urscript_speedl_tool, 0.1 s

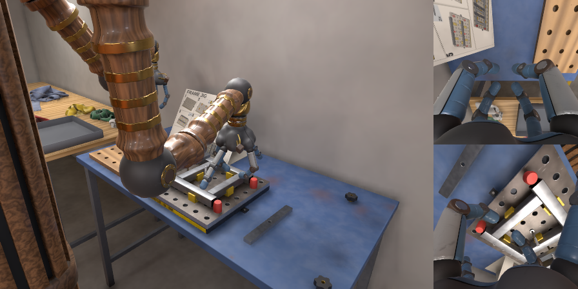R 64 477 859, -1 100 1, -73 -1 68, 41, tips 0 -31 163, 146 0 158, 0 31 163, -146 0 158. L -308 397 1414, 1 100 0, 5 0 -100, 42, tips 0 31 179, 31 0 179, 0 -30 179, -31 0 179. Base. Camera 1454, 0 39 92, 100 -1 0

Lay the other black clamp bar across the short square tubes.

speedl(in_tool([-0.004, -0.235, 0.017, -0.01, -0.03, 0.03]), a=5) # right
rq_move(201) # right
set_thumb([0.000, 0.000, 0.000]) # right
set_index([0.000, 0.000, 0.000]) # right
set_middle([0.000, 0.000, 0.000]) # right
set_ring([0.000, 0.000, 0.000]) # right
speedl(in_tool([0.000, 0.000, 0.000, 0.00, 0.00, 0.00]), a=5) # left
rq_move(200) # left
set_thumb([0.000, 0.000, 0.000]) # left
set_index([0.000, 0.000, 0.000]) # left
set_middle([0.000, 0.000, 0.000]) # left
set_ring([0.000, 0.000, 0.000]) # left
set_base([0.000, 0.000, 0.00])
